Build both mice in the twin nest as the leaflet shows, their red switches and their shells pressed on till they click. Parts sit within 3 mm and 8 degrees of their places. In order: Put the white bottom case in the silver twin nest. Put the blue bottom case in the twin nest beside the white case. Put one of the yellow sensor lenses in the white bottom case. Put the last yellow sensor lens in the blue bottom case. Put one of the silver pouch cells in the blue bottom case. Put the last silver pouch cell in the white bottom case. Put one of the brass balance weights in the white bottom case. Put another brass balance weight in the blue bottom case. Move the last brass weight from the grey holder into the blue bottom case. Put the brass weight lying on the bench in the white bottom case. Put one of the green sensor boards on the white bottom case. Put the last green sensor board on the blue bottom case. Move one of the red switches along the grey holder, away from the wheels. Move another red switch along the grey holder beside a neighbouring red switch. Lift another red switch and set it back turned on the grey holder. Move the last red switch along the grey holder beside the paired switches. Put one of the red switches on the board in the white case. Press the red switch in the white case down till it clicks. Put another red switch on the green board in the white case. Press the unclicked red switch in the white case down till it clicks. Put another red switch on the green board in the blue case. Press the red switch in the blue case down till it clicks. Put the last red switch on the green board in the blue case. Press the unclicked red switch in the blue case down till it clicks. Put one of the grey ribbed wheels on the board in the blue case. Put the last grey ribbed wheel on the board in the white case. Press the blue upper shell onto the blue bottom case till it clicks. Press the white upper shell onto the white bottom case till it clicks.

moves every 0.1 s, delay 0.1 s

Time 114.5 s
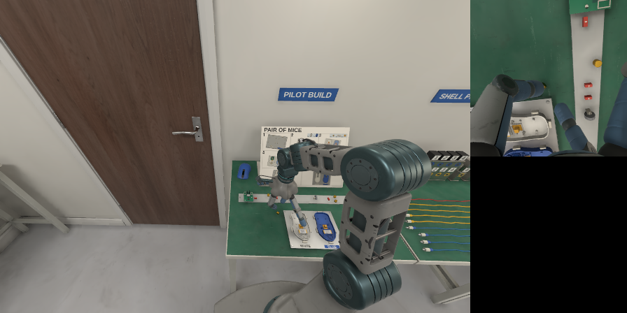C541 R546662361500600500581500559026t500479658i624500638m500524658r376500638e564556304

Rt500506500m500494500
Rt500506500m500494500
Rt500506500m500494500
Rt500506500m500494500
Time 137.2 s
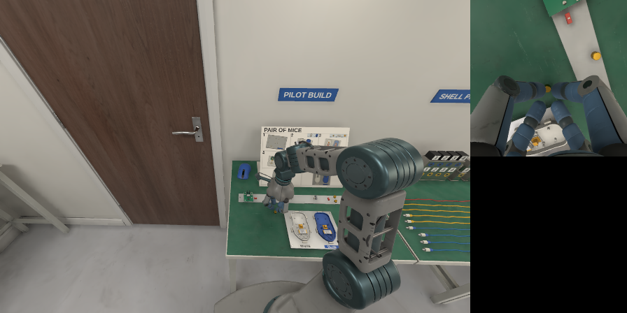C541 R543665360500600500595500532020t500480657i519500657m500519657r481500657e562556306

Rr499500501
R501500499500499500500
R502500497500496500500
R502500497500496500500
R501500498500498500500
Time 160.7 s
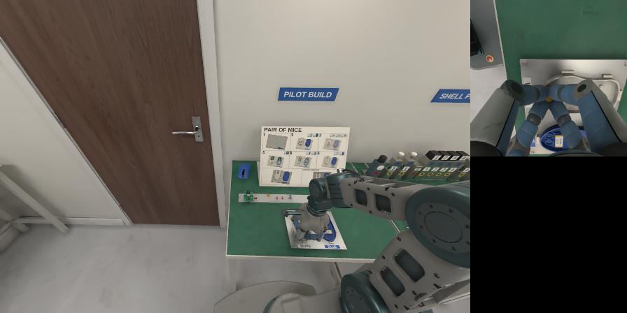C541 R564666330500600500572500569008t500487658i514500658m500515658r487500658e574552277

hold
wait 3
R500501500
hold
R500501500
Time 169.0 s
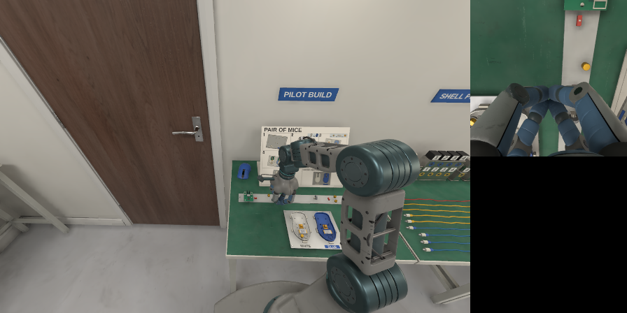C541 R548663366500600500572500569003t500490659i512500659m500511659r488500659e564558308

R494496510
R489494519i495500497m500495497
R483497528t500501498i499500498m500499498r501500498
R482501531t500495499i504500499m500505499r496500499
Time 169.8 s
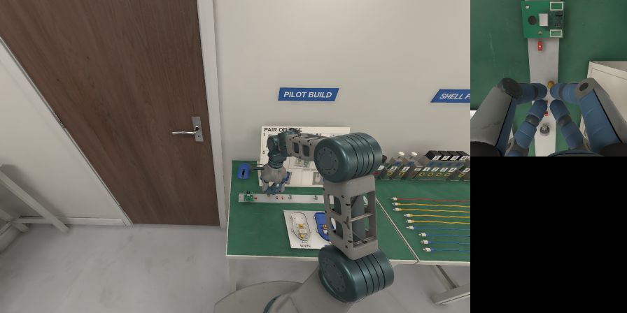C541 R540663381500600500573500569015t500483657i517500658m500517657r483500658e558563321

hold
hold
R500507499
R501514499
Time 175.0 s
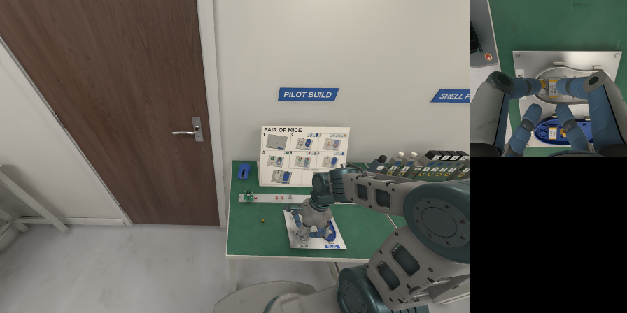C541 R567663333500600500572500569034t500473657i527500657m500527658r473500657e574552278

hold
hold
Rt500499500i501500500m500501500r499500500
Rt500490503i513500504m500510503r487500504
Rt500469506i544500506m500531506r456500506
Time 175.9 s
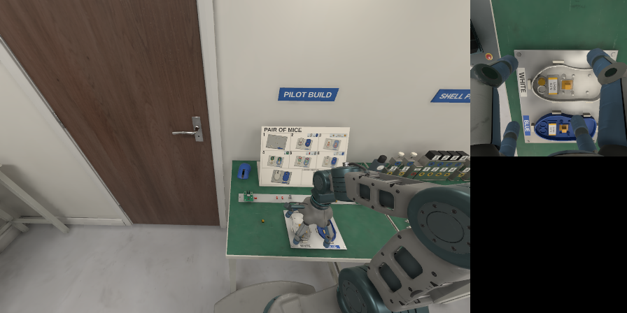C541 R567661333500600500573500569130t500424662i593500658m500572663r407500658e574552277

Ri513500489r487500489
hold
Rt500505500m500495500
Rt500512500m500489500
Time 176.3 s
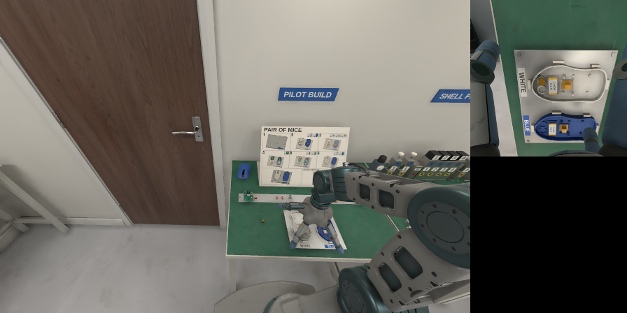C541 R567661333500600500572500569160t500407658i623500639m500593658r377500639e574552277

Rm500489500
Rt500510499m500490499
Rt500511499m500490499
Rt500511500m500489500
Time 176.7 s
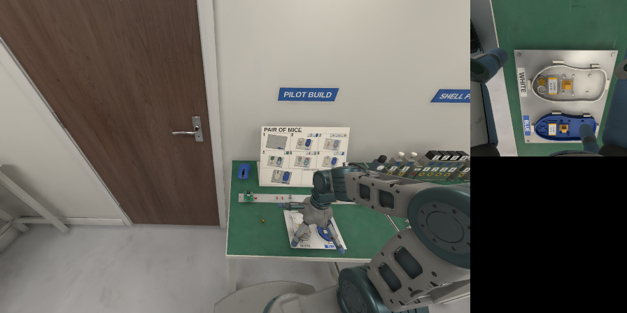C541 R567661333500600500573500569142t500420658i624500638m500581658r376500638e574552277

Rt500512500m500488500
Rt500513500m500488500
Rt500512500m500489500
Rt500512500m500488500
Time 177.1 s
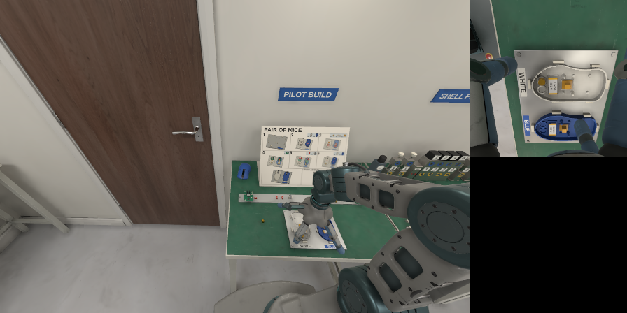C541 R567661333500600500573500569113t500435657i624500638m500568658r376500638e574552277

Rt500512500m500488500
Rt500512500m500488500
Rt500512490m500488500
Rt500512480m500488491
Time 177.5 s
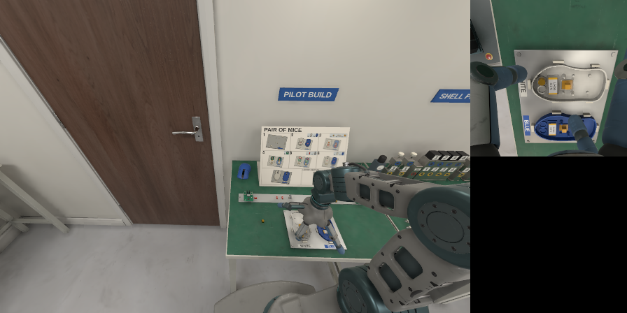C541 R567661333500600500573500569084t500450657i624500638m500554658r376500638e574552277

Rt500513473m500488482
Rt500511480m500486471
Rt500510489m500488477
Rt500509497m500489486
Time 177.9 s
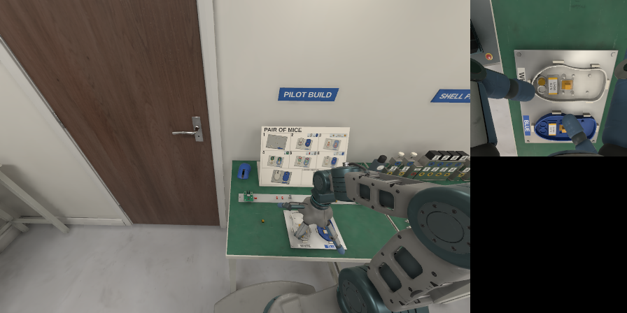C541 R567661333500600500573500569051t500467631i624500638m500538641r376500638e574552277

Rt500513499m500490495
Rt500511500m500488499
Rt500505499m500488499
Rt500501499m500498499
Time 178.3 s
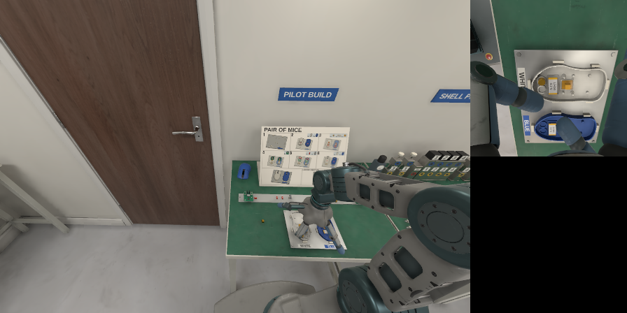C541 R567661333500600500573500569024t500481628i624500638m500524628r376500638e574552277

Rt500503499i498500502m500498498r502500502
Rt500501500i500500499m500499499r500500499
Rt500501499i498500502m500496498r502500502
Ri496500504m500497499r504500504
Ri494500505r506500505
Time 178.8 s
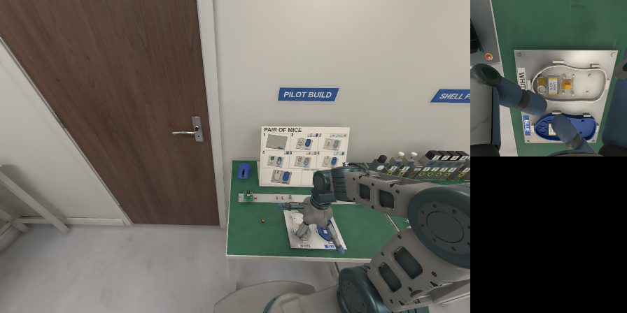C541 R567661333500600500572500569014t500484626i623500639m500517626r377500639e574552277

Rt500500501i502500498m500499502r498500498
Rt500500501i503500497m500500501r497500497
Rt500501500i498500501m500499500r502500501
Rt500501500i502500498m500499500r498500498
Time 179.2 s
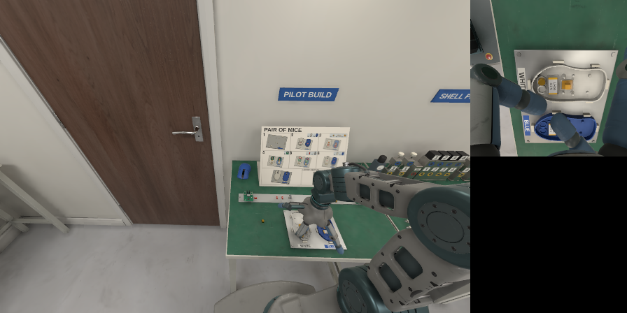C541 R567661333500600500573500569013t500484627i621500640m500516627r379500640e574552277

Rt500501499i498500502m500498499r502500502
Rt500500501i504500497m500500501r496500497
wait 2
R506496502500509500500
R514493504500520500500
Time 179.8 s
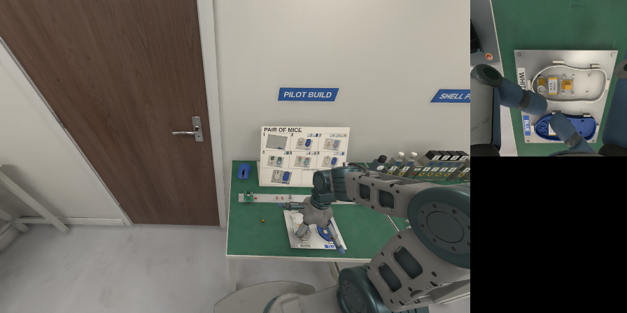C541 R567661333500600500573500568012t500485628i624500638m500516627r376500638e574552277

R523494506500532500500
R529497507500540500500
R532500508500544500500
R532503509500545500500
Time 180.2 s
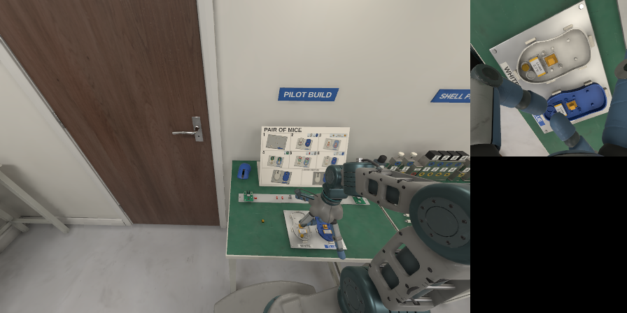C541 R578659336500600500597500524012t500485628i624500638m500516627r376500638e575552277

R528507508500540500500
R522512506501532500500e508504512
R514515503501520499500
R508515501500510499500
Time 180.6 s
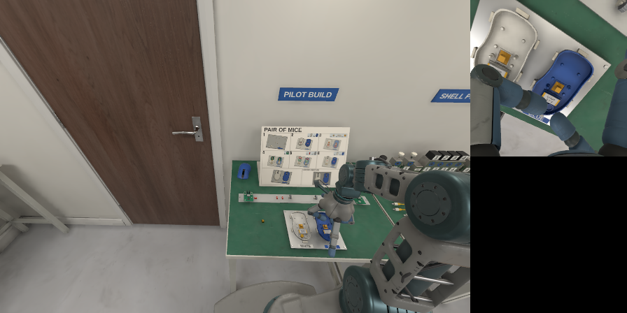C541 R589663339499600500595501470012t500485628i624500638m500516627r376500638e578553282

R502509501500504500500
R500503500
hold
R500500500
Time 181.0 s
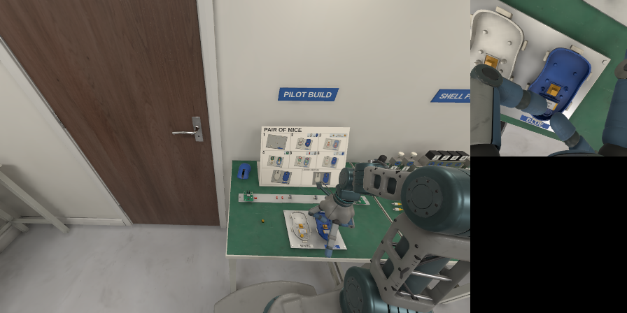C541 R590666339500600500593500464012t500485628i624500638m500516627r376500638e579554286

R501500502
R506495508500504500500
R513491518500509500500
R521493530500515500500
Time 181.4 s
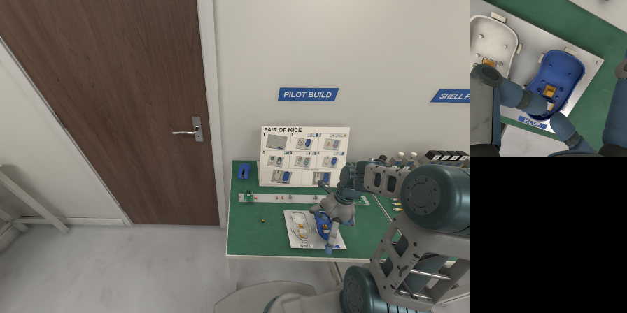C541 R592665341500600500592500461012t500485628i624500638m500516627r376500638e579554286

R527496539500519499500
R531499543500522499500
R532500544500523500500
R532501545500523500500
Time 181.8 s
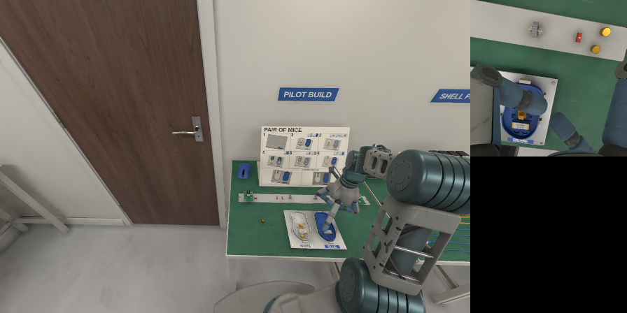C541 R603663358500600500577500436012t500485628i624500638m500516627r376500638e583558299

R531502544501522499500
R526505537501518499500
R521508528501514499500e512519524
R514512519501510499500
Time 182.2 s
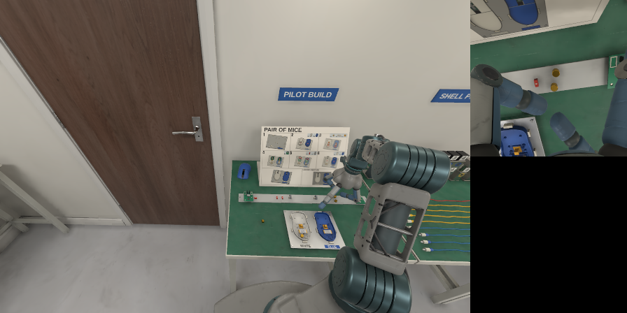C541 R616665375499600500554500416012t500485628i624500638m500516627r376500638e589565315

R508513511501506499500
R503509506
hold
hold
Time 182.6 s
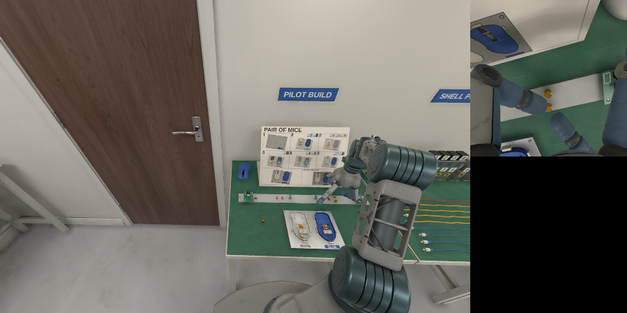C541 R619669379500600500548500412012t500485628i624500638m500516627r376500638e592571321

R499499499500500500500
hold
R500501500
R500509500
R499516500
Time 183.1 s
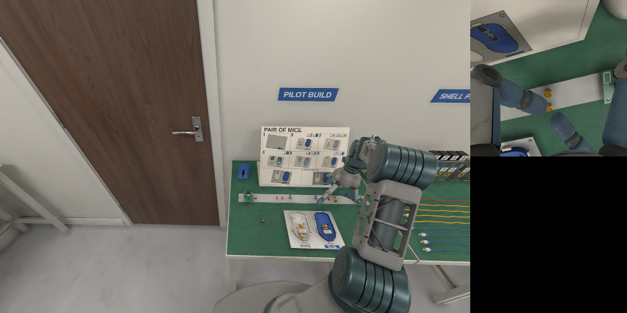C541 R619669379500600500548500412012t500485628i624500638m500516627r376500638e592571321

R499516500
R499512500
R500510500
R500508500
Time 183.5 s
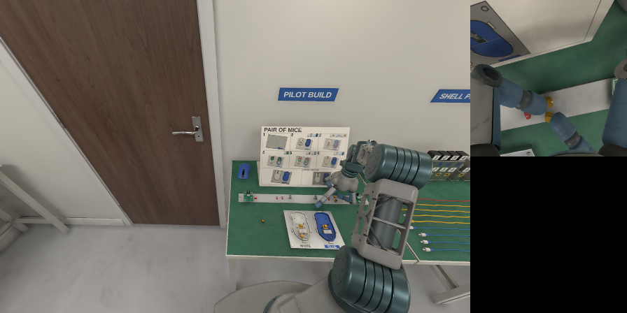C541 R618675379500600500548500412012t500485628i624500638m500516627r376500638e592573323

R500504500
hold
hold
Rt500505500m500495500
hold
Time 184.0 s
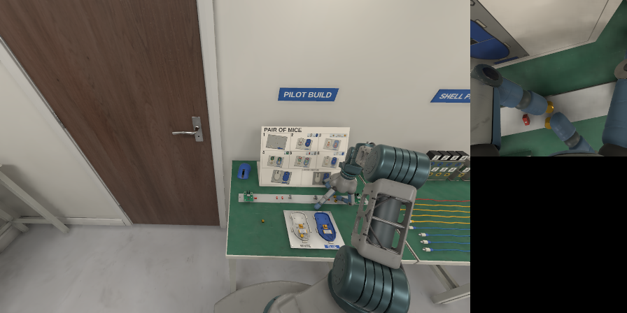C541 R618678379500600500548500412012t500485628i624500638m500516627r376500638e593574324

Rt500505500m500495500
Rt500505500m500495500
Rt500501499m500499499
Ri498500502r502500502
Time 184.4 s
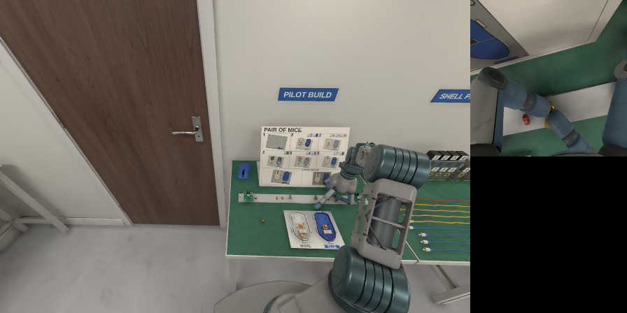C541 R618677379500600500548500412003t500490629i624500638m500512629r376500638e593574324

Ri497500503m500498497r503500503
Ri497500503r503500503
Ri497500502r503500502
hold
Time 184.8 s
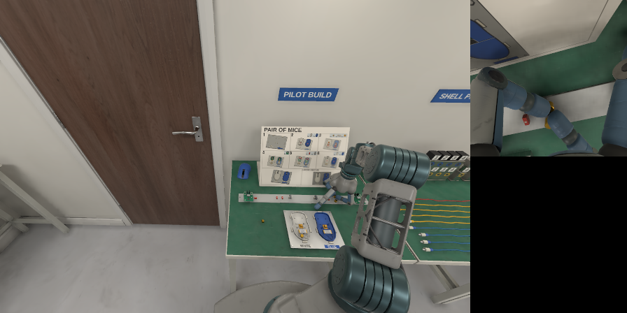C541 R618677379500600500548500412004t500489628i622500640m500512628r378500640e593574324

Ri498500502r503500502
R500498500i495500504r505500504
R500495500r504500503
R500491500
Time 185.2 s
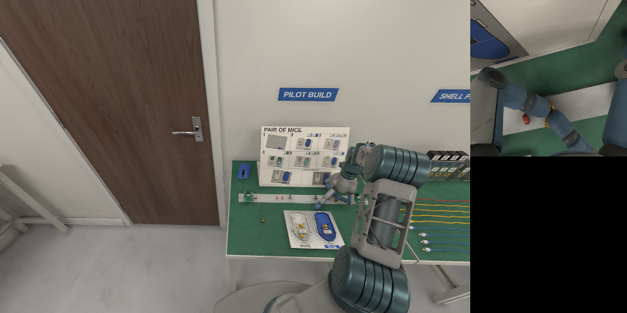C541 R618677379500600500548500412004t500489628i620500642m500512628r380500641e593573324

R500487500r502500502
R500489500
R500495500
hold
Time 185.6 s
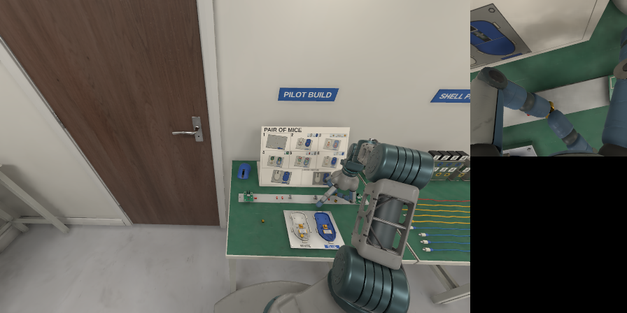C541 R618673379500600500548500412004t500489628i616500645m500512628r383500644e592572322

hold
hold
R498490497
R495482492500499500500
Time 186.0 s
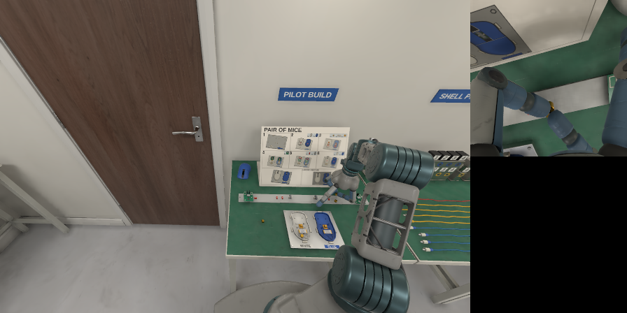C541 R618672379500600500548500412004t500489628i616500645m500512628r384500645e592572322

R488483481500497500500
R482489469500495500500
R477494461500494500500
R474498457499494501500
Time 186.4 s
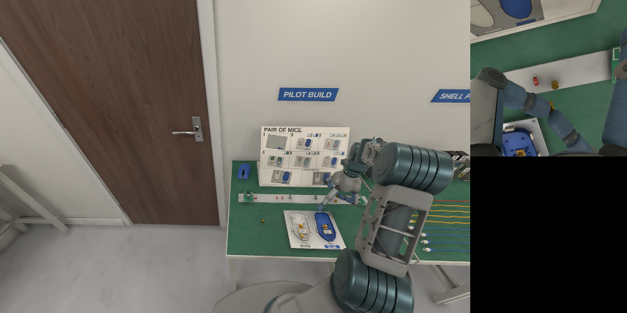C541 R612666369501600501552500415004t500489628i616500645m500512628r384500645e588565314

R473500456499493501500e490485463
R474500456499493500500e490487462
R474499455499493500500
R473500457499493501500
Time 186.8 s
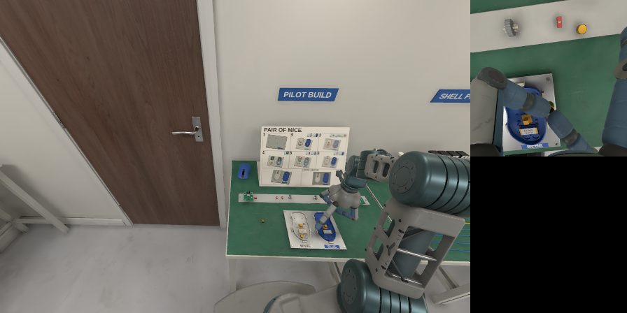C541 R601666350501600500561500420004t500489628i616500645m500512628r384500645e583558298

R475502460500494501500
R479504463500495501500
R483507471499496501500
R487510480499497501500e500501489
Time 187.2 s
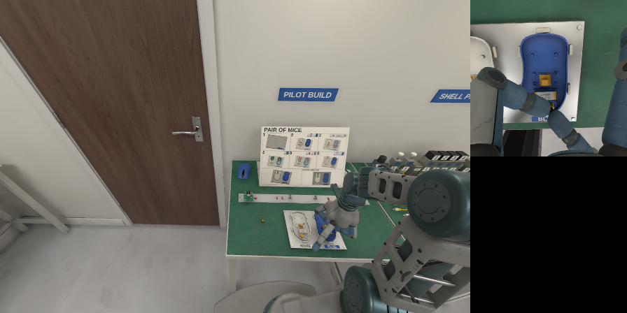C541 R591667334501600501567500426004t500489628i616500645m500512628r384500645e579553283

R493514489e503504499
R498515496e504505507
R499510500e503504507
R500504500
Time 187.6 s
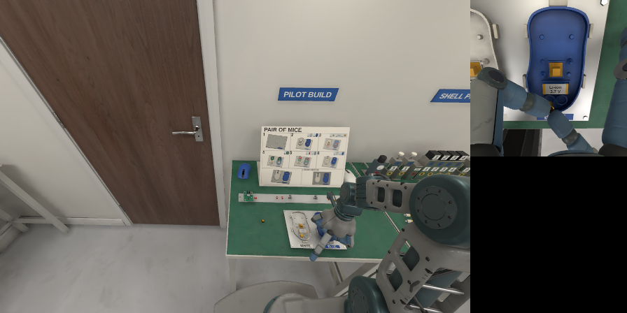C541 R589673329500600500569500427004t500489628i616500645m500512628r384500645e579554281

hold
hold
hold
hold
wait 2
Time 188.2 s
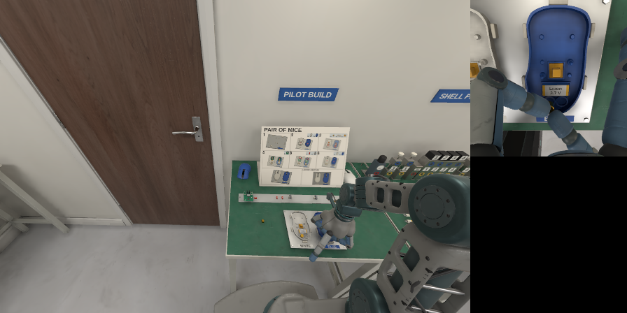C541 R589673329500600500569500427004t500489628i616500645m500512628r384500645e580554282

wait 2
R500501501
R500502501
R500503500
hold
R500502500
